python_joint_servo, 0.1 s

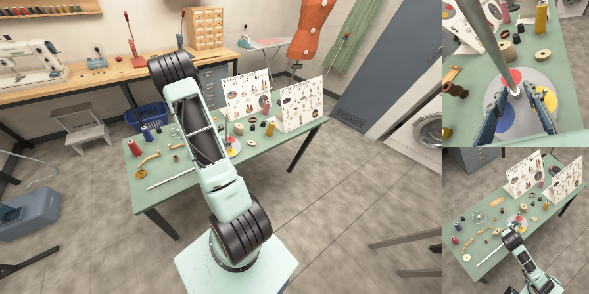R joints 6 47 -14 118 -104 31 -18, 471 -325 53, 18 -71 -69, -97 -25 1, 42. Torso joints 349. Base. Camera -17 87 704, 53 -41 -74, -61 -79 0
arm.servo_j([0.101, 0.816, -0.245, 2.061, -1.817, 0.545, -0.318])
arm.gripper.move(0.042)
torso.move(0.349)
base.move(0.000, 0.000, 0.000)

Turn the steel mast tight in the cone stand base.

arm.servo_j([0.167, 0.786, -0.222, 2.144, -2.172, 0.547, -0.146])
